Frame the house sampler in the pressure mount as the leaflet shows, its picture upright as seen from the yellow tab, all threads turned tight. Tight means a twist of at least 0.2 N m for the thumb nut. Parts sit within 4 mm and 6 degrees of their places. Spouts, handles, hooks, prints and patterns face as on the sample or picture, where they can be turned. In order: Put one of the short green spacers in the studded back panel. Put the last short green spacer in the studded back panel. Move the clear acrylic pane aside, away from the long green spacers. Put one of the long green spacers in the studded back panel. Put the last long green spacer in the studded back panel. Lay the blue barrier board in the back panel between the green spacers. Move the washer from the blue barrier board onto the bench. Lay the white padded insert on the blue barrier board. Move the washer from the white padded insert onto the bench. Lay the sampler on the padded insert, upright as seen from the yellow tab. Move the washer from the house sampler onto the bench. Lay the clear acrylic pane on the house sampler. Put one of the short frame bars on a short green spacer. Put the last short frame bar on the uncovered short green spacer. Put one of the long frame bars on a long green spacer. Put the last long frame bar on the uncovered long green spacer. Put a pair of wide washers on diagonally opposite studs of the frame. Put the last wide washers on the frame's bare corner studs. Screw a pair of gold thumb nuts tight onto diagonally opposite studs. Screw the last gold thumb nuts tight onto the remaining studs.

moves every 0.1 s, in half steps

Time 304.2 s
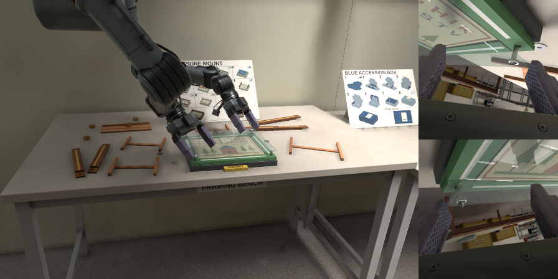C522 R497608493561568460563488576094e476536432 L542607547551568447562514577094e432557597

R505504507
R505500507504498499500
hold
hold
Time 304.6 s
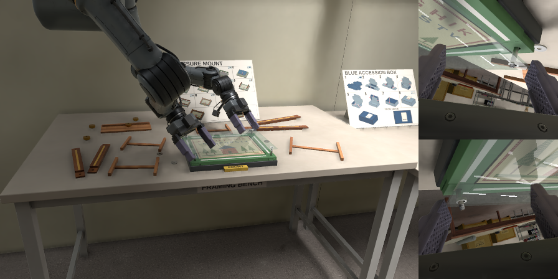C522 R497608493561569461563487577094e475537432 L542607547551568447562514577094e432557597

R505490507 L490500490
R505482507 L490494490
hold
hold
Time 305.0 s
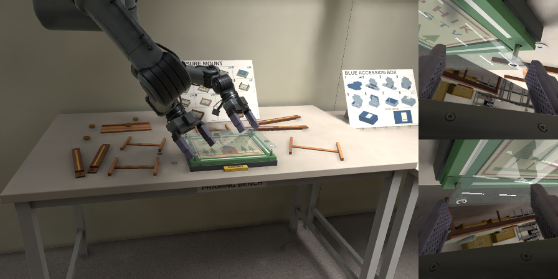C522 R497606492561569461563488577094e476536431 L542606546550568447562514577094e432557597

L492500489
hold
hold
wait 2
L492502489501504504500
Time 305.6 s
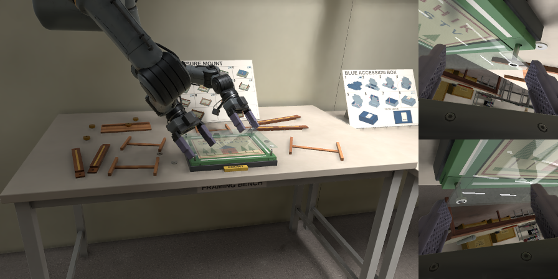C522 R497606492561569461563488577094e476536431 L541606546550569447562514577094e432557597

R505496507504500499500
L494502489
R505498507504498499500
L494502489499502504500
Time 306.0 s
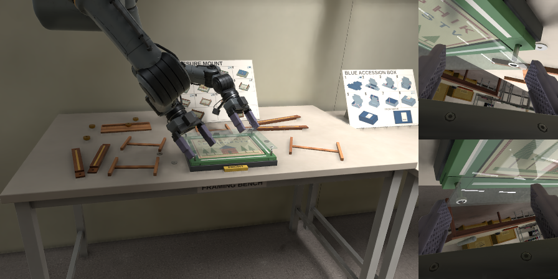C522 R497606492560570461563488576094e475536430 L541606546549570448562514577094e433557597

R505498507504498499500
hold
R505496507504500499500
L492502491499502504500
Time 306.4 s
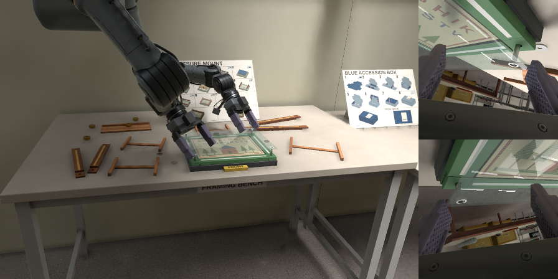C522 R497606492560570462564488576094e475536430 L542606546549570448561514578094e433556597

R507498507504498499500
R507498507504498501500
L494502489500504502500
R505496507504500499500
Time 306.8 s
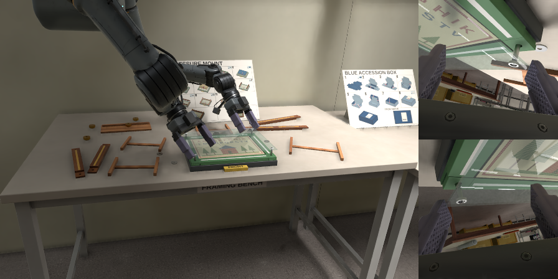C522 R497606492559571462564488576094e474537429 L542606546548571449562514578094e434556597

L494502491499502504500
R505498507504498499500
hold
R505496507504500499500
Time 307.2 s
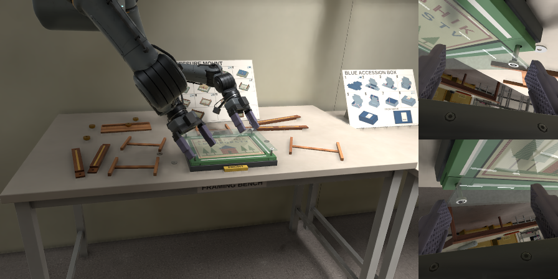C522 R497607492558572463564488576094e474537428 L542606546547572449561515578094e435556597

R505496507 L494500491501502504500
R505496507504498499500
R505498507504498499500
L492502489498504502500
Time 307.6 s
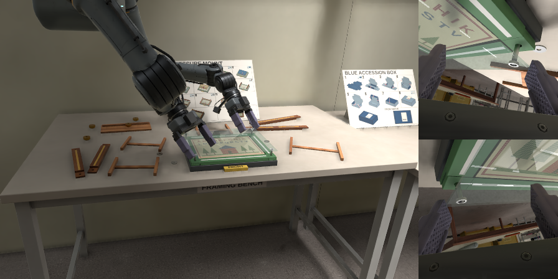C522 R497607492558573463564488576094e473537428 L542606546547573450561514578094e435556597

R505498507504500499500
L494502491
R505500507504498499500 L494504489498502502500
R505506507 L494510489
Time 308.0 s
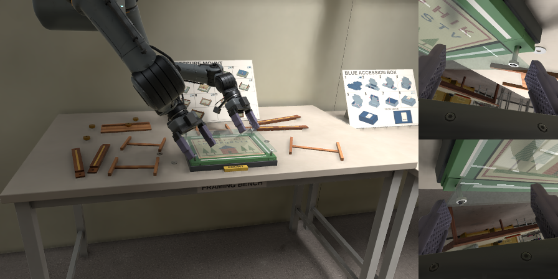C522 R497607492557574464564488576094e473538427 L542607546546573450561514578094e436556597

R505508505 L492514489
R505504507
hold
L494502491
L494502491
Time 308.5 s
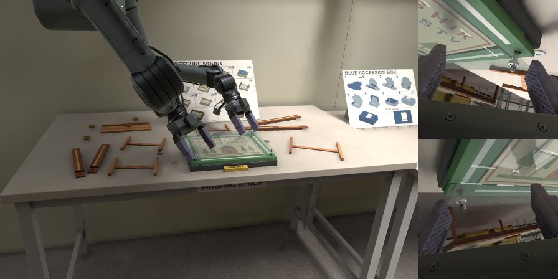C522 R497608492557574464564488576094e472538428 L542608546546573450561514578094e435556596

R507498507
R507502507 L494506491
R505504507 L494510491
R505506507 L492510491
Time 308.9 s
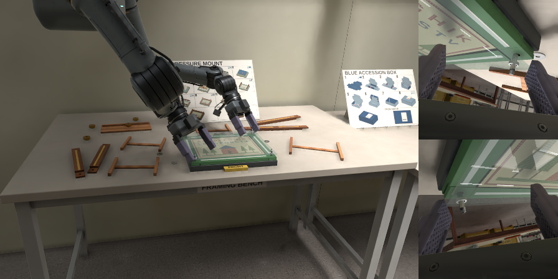C522 R497610492557574464564488576094e472538428 L542609546546573450561514578094e436556596

R505506507 L492512491
hold
R507504505
hold
hold
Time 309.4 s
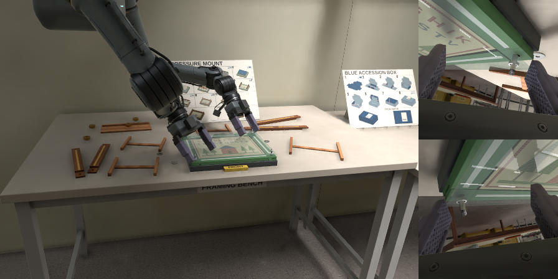C522 R497610492557574463564489576094e472539428 L542610546547573451561513578094e435556596

R504502501 L495510495
R502502500 L498510498
R500502498 L500510498
R499502496 L500510500
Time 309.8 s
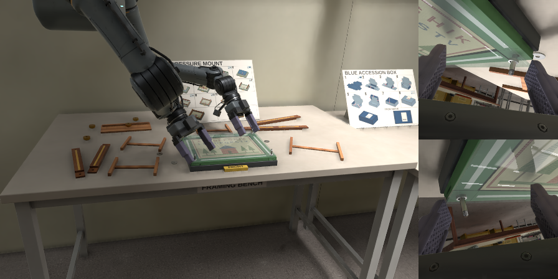C522 R497610492557574464564487576094e472538428 L542609546546573450562514578094e435556596

R499498494 L502508502
R497498494 L502506502
hold
hold
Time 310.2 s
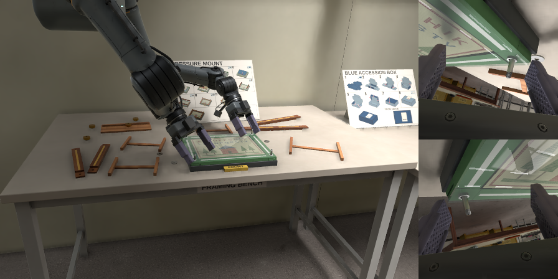C522 R497610491558574465563486576094e472538427 L543610547545573449562515577094e437556596

L500500502
R500500498
hold
hold
